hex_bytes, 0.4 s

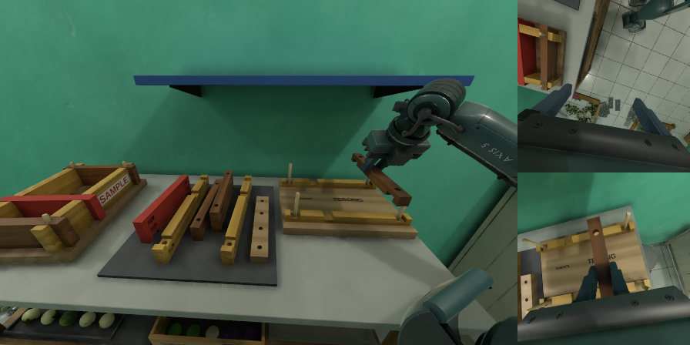R 305 218 439, 3 85 52, 100 0 -5, 23. L -534 83 86, 1 100 0, 6 0 -100, 110. Base. Camera 1239, 0 47 88, 100 0 0

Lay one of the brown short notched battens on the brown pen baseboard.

928A7899280480A7FFFF2800800800800800800000800800800
